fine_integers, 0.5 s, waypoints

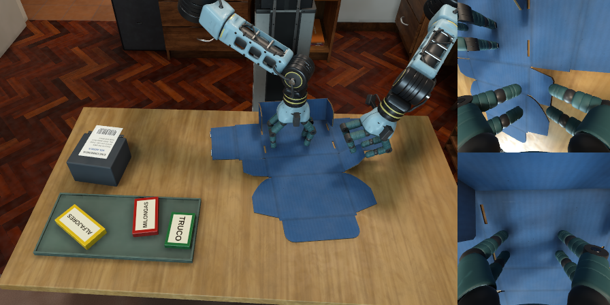R 478 -16 16, 0 0 -100, -9 100 0, 75, tips 19 -47 131, 19 45 131, -19 44 131, -19 -49 131. L 552 143 44, 5 -40 -91, -10 91 -41, 34, tips 19 27 111, 19 -23 110, -19 -23 109, -19 26 111. Base. Camera 1279 -148 802, -69 -4 -73, -3 100 -2
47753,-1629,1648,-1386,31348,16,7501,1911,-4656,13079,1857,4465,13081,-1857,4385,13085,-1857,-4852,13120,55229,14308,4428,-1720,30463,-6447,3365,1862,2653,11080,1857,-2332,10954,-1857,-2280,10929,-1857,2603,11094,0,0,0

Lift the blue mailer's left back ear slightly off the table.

47719,-1621,822,-1466,31392,63,7713,1819,-4376,13137,1857,4910,13140,-1857,4662,13155,-1857,-4221,13169,55265,13245,4541,-1725,30418,-6720,3068,1863,2449,11010,1857,-2342,10976,-1857,-2372,10953,-1857,2322,10971,0,-8,-3
